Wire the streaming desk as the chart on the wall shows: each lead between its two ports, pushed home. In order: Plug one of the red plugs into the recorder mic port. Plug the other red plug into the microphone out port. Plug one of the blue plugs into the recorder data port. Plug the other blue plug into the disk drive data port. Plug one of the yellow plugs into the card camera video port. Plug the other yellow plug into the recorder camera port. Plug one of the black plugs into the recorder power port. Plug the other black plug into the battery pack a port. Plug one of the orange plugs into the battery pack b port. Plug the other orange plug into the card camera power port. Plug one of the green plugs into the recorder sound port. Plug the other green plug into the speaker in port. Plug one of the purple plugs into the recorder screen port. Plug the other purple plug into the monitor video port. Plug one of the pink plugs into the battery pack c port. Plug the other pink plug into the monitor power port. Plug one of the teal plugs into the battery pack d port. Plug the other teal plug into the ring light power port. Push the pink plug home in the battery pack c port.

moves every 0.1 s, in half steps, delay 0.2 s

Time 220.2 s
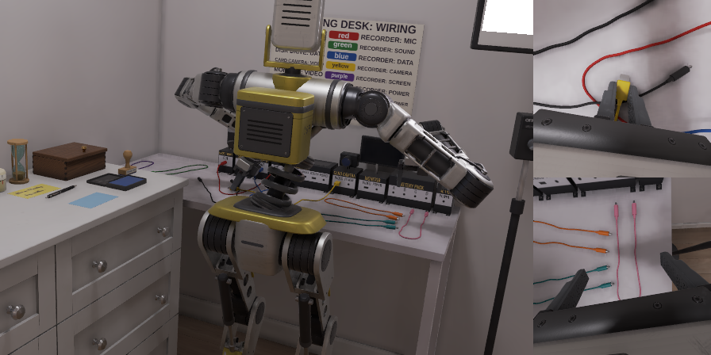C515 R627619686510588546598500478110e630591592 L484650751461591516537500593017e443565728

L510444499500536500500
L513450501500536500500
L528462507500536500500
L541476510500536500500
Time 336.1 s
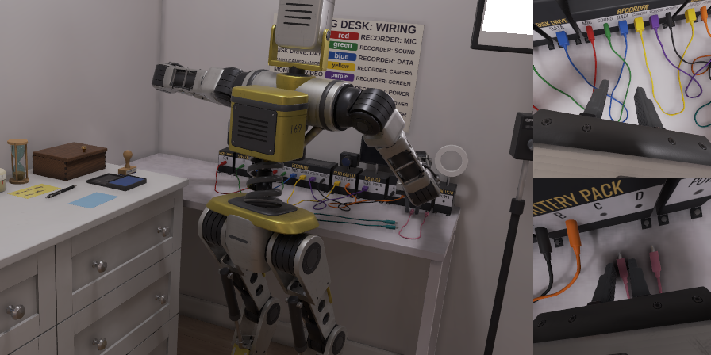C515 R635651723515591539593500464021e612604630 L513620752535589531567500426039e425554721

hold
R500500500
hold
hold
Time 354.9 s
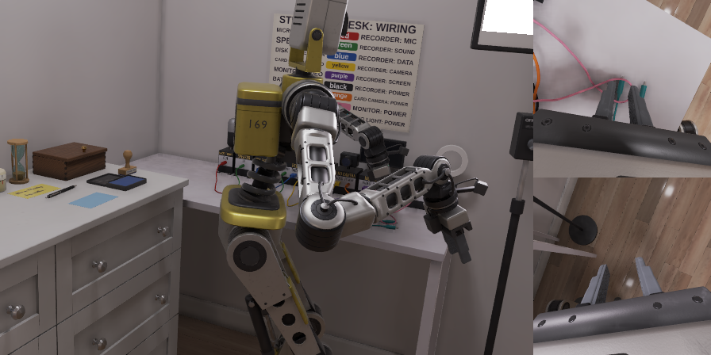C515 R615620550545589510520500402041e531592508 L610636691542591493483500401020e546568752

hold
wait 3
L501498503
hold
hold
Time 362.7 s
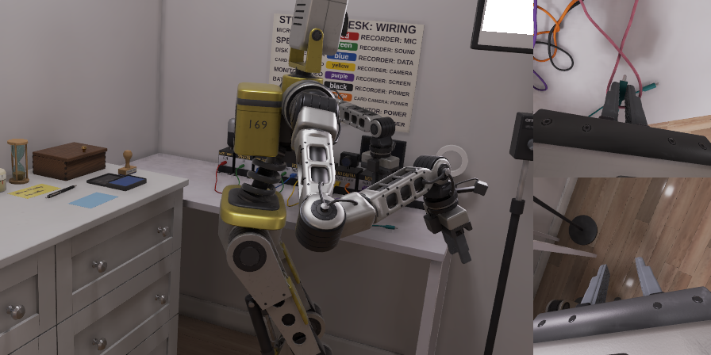C515 R615620550545589510520500402041e531592508 L598630694509599510569501428010e554568750

L502494501521494480500
L502494501522494478500
L506486506520496477500
L511478509519496479500
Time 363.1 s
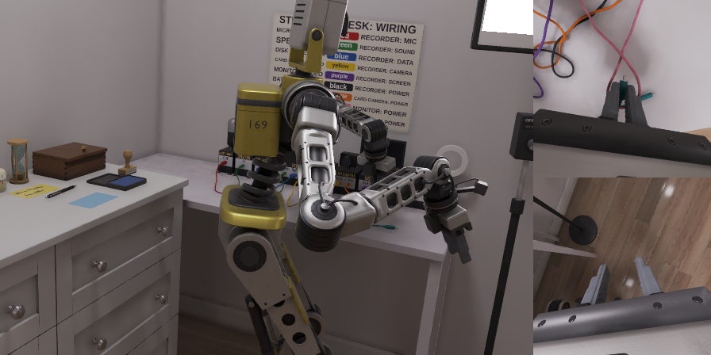C515 R615620550545589510520500402041e531592508 L598629695523594526572501431010e557571747

L513476510520496482500
L514476511520498482500
L513476513521498480500
L517476515520496482500
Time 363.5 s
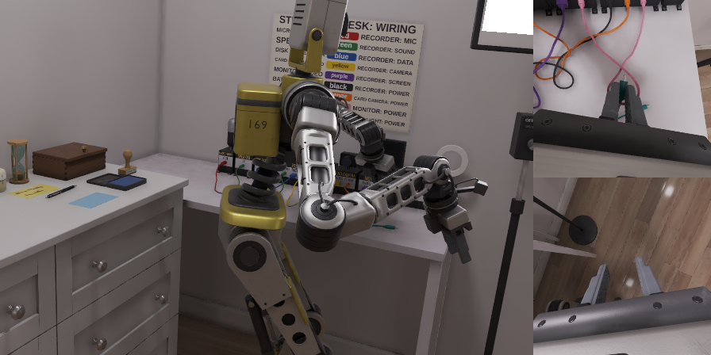C515 R615620550545589510520500402041e531592508 L600625697536584541574500433010e561574744

L536482521
L558492532503496499500
L570502539494490506500
L579510540488486509500e505480503
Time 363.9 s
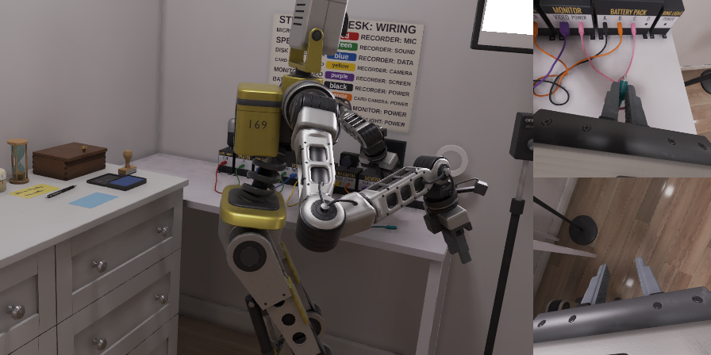C515 R615620550545589510520500402041e531592508 L607621701543575550576500435010e564574742

L582518539485482510500
L580524538483480509500
L576532536482480510500
L575538535483480509500
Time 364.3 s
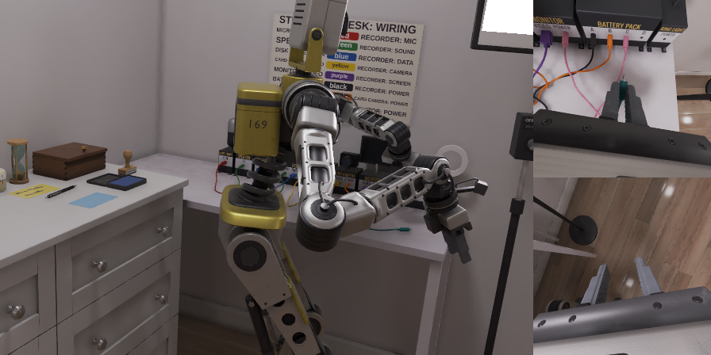C515 R615620550545589510520500402041e531592508 L624624710531582548583501445010e565571743

L568548538484482507500
L558554539485484505500
L541552536489490503500
L527544530495496501500
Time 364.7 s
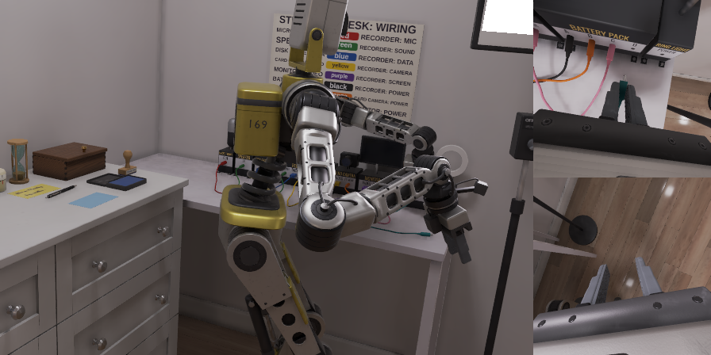C515 R615620550545589510520500402041e531592508 L640633718518589541591501458010e571573738

L516534521e507504492
L508524514
L503512506
hold
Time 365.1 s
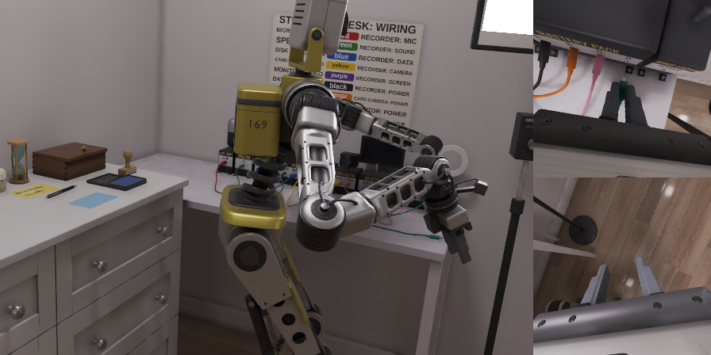C515 R615620550545589510520500402041e531592508 L645641724516591538592501461010e573576735

hold
L500500500
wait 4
L501500505
L503498511
L502498515
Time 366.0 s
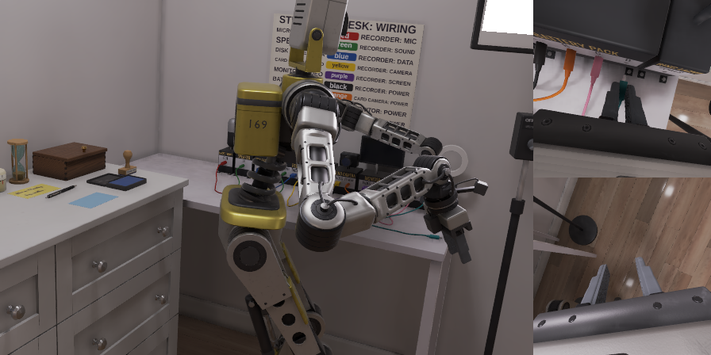C515 R615620550545589510520500402041e531592508 L645642725516591538592500461010e573576734

L504498514501498498500
L503500511
L504500509
L504500509
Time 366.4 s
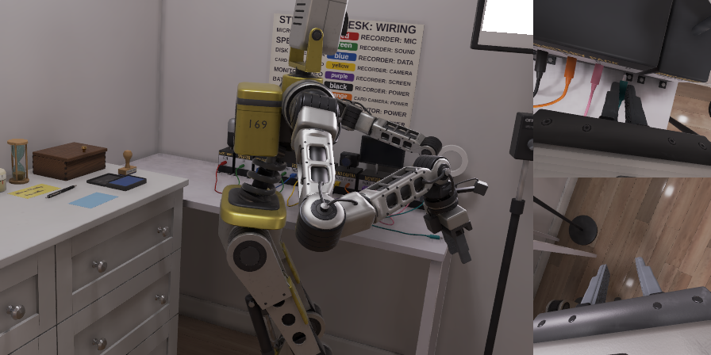C515 R615620550545589510520500402041e531592508 L646642727516591539592500461010e573576735

L505500508
L504500509
L506500510
hold
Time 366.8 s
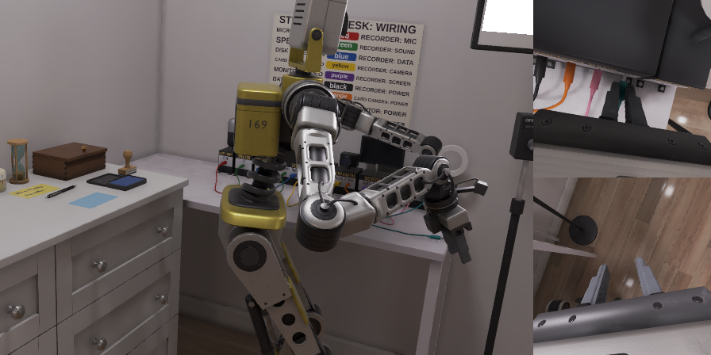C515 R615620549545589510520500402041e531592508 L647642729516591539592500461010e573576735

L504500509
hold
hold
L506500510
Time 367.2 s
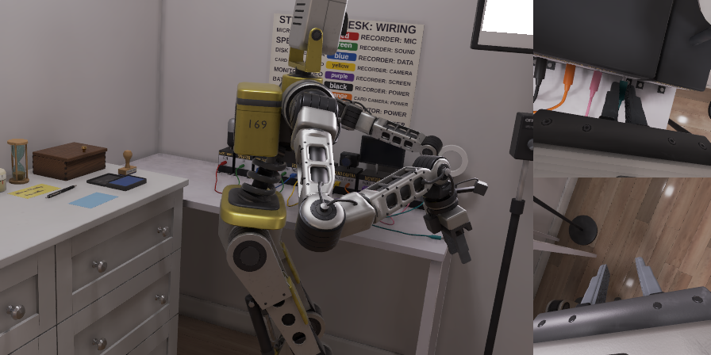C515 R615620549545589510520500402041e531592508 L647642729516591538592500461010e573576735

L506500513
L507500516
L508500518
L508500521
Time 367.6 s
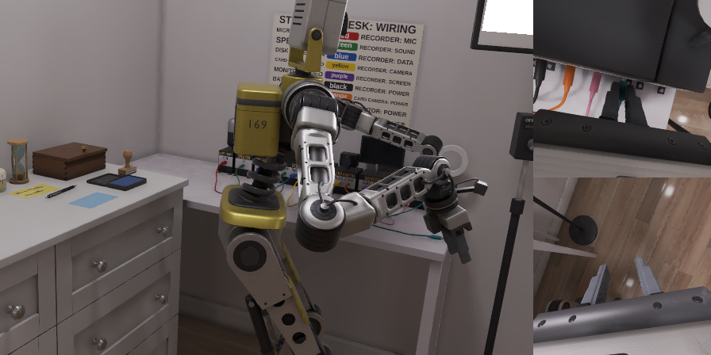C515 R615620549545589510520500402041e531592508 L647642730515591538592500461010e573576735

L510500522
L508500518
hold
L504500509
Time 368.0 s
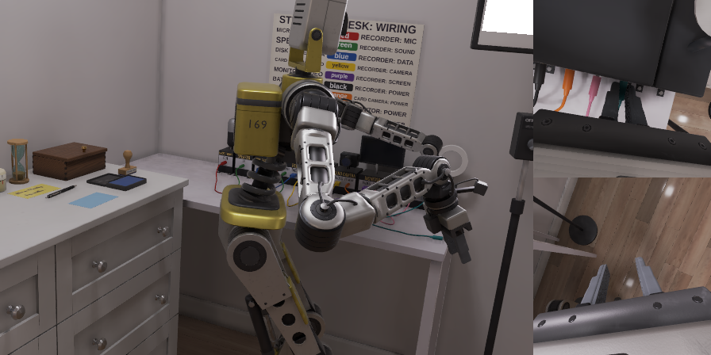C515 R615620549545589510520500402041e531592508 L647642731515591538592501461010e573576735

L502500504
L500500500
L498500496
hold
